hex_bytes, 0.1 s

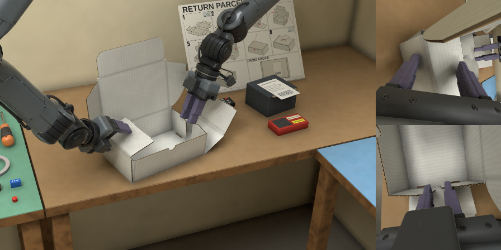R 19 836 1396, -35 90 -26, -61 0 79, 23. L -175 831 1276, 42 55 72, 74 -67 8, 68. Base. Camera 917, 1 53 85, 100 -2 0

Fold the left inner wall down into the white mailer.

80380180E8078097FCCEB800800800800800800465800800800
